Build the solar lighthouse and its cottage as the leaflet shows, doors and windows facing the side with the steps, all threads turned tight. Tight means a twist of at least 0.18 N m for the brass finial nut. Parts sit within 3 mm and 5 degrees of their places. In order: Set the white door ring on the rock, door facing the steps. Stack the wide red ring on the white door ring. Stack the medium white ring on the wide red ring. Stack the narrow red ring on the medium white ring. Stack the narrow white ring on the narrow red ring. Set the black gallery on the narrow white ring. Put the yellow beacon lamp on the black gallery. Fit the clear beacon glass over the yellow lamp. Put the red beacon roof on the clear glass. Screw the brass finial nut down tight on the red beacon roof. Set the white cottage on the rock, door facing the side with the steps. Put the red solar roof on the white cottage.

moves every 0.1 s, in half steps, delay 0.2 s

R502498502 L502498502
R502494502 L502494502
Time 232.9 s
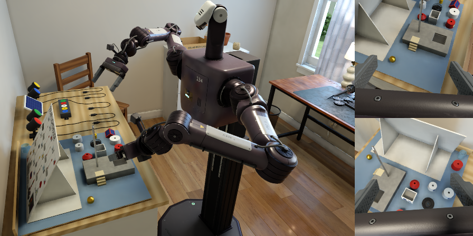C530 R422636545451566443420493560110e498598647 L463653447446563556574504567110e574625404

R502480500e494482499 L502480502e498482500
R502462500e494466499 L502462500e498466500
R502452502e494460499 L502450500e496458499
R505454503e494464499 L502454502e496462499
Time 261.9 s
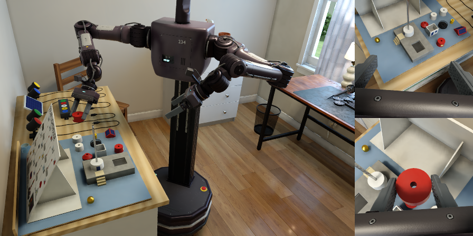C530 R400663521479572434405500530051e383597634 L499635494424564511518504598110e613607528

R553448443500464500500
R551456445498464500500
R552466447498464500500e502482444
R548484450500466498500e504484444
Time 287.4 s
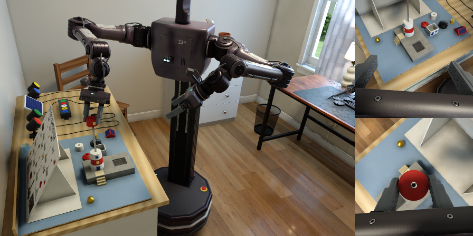C530 R421656497489588453403500523044e390584592 L499636493424563511518504598110e613607529

hold
R500500502
R502500502
hold
hold
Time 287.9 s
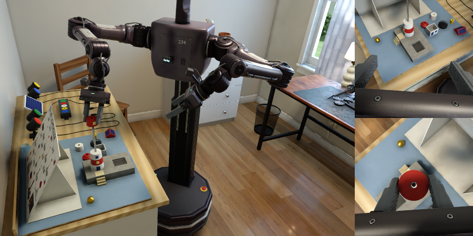C530 R421656497489588453403500523044e390585592 L499636494424563511518504598110e613607529

hold
R499508504
R499518504
R499522504
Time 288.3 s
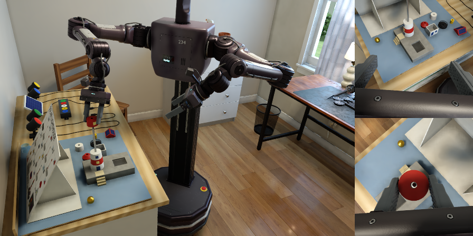C530 R421657497489588453403500523044e390585592 L499635494423563511518504598110e613607529

R501520504498500500500
R499526504
R499536504500504500500
R499564504500516500500e512518471
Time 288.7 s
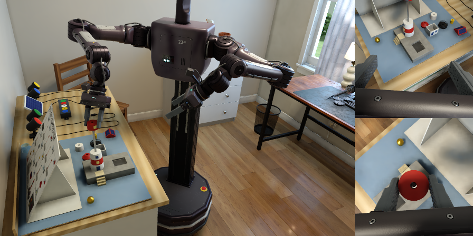C530 R421662497489587452403500523044e389587592 L499636493424563511518504598110e613607529

R499590504500528500500
R499600504500532500500
R498596502500532500500
R499570504500520500500
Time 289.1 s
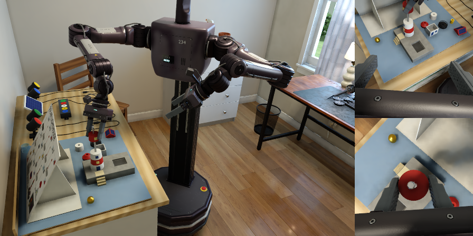C530 R421680497481587455408501539044e392594585 L499636494424563511518504598110e613607529

R501538504
R501512504
R499502504
hold
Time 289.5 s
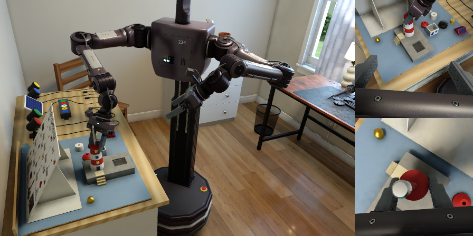C530 R421690497477587457412501547044e394599582 L499636494424563511518504598110e613607529

hold
R498500502500502502520
hold
R501498504500500500500
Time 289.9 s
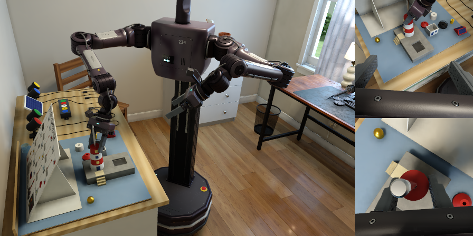C530 R421690497477587457412500547044e394599582 L500636494423563511518504598110e613607529

hold
hold
R498498502
hold
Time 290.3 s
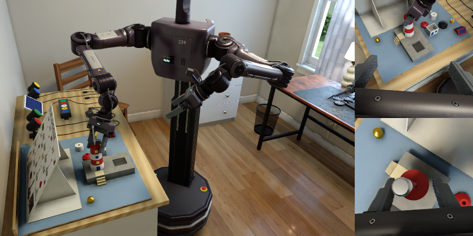C530 R421690497477587457412500547064e394599582 L499636494424563511518504598110e613607529

hold
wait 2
R512488524
R521476547500498500500
R517478558500486500500
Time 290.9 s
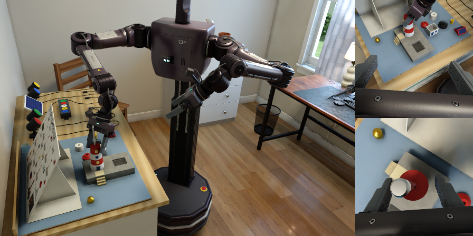C530 R422689499477587457412500548064e394599582 L499636493424563511518504598110e613607529

R503486559500474500500
R483500551500466500500e465492572
R465514543500462500500e467496579
R457520536500462498500
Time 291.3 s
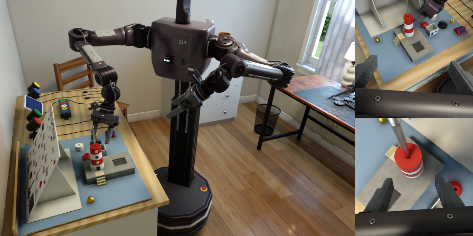C530 R423687510484587454405500532064e387596595 L500635494423563511518504598110e613607529

R455520537500464498500
R457520536500462500500
R459518536500462500500
R461518536500462500500
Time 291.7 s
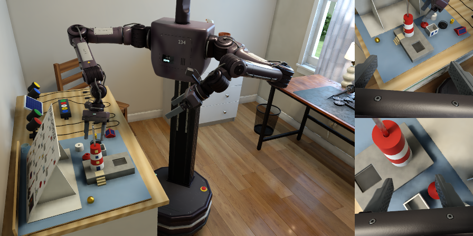C530 R413691518498587451400500504064e383597613 L499635494424563511518504598110e613607529

R460516534500462500500
R461516536500462500500
R461516536500464500500
R461516536500464500500
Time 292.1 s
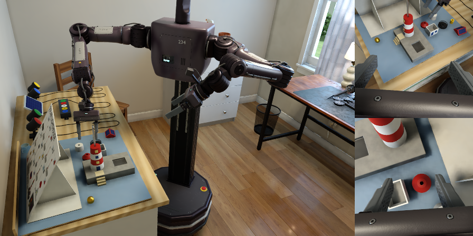C530 R404695526512587453403500475064e382598624 L499635494424563511518504598110e613607529

R461514537500462500500
R459514538500462500500
R459514538498462502500
R460514540500464502500
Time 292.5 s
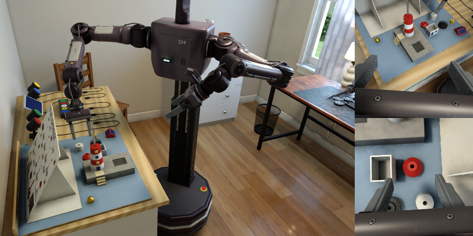C530 R395699534525587458414501449064e382599628 L499635494424564511518504598110e613607529

R461516537500464500500
R468524530500464500500
R479528523500468500500
R489518513500482500500
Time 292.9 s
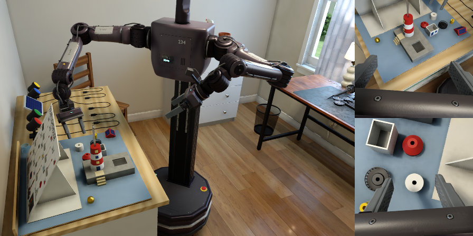C530 R387703541535587466431500428064e382599626 L499635494424564511518504598110e613607529

hold
R503498503
R503496503500500502500
R502498502
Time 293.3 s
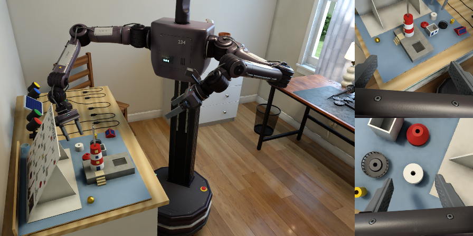C530 R385706543538587469437500422064e382600623 L499635494424564511518504598110e613607529

hold
hold
hold
R509518496
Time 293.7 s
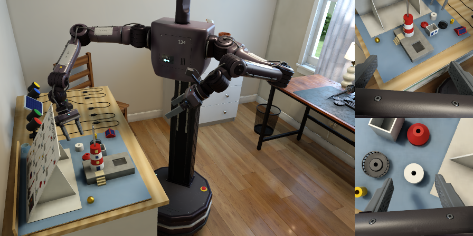C530 R385706543538587469437500422064e382599623 L499636494424564511518504598110e613607529

R517536492
R518548490
R516550488
R514542491
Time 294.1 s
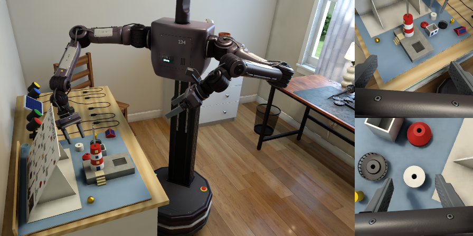C530 R388713541538587470437500422064e382602619 L499635494424564511518504598110e613607529

R511530493
R506514499
hold
R500498502
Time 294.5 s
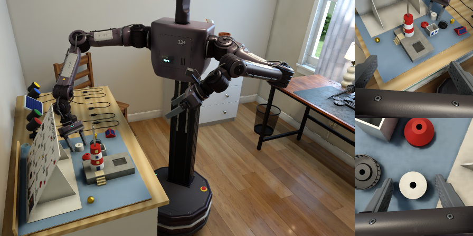C530 R390720539538587470437500422064e383606614 L499636494424564511518504598110e613607529

hold
R502498502500500500460
R502498502500500500460
R500498502500500500460
hold
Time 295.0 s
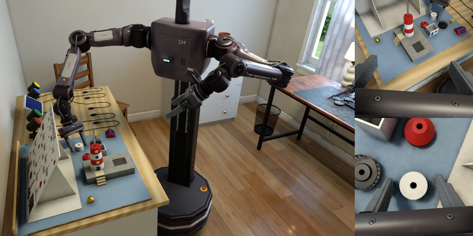C530 R390720539538587469437500422064e383606614 L499636494424564511518504598110e613607529

R502498502500500500460
R502498502500500500460
hold
hold
